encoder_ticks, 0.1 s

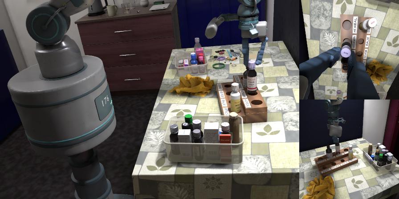R joints -15 57 72 0 51 -65, 687 181 188, 0 0 -100, -98 17 0, 23. Torso joints 266. Base. Camera 582 -922 625, -23 86 -45, 97 18 -15
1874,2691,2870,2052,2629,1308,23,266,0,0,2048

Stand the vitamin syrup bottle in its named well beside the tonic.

1874,2694,2869,2052,2628,1309,20,266,0,0,2048
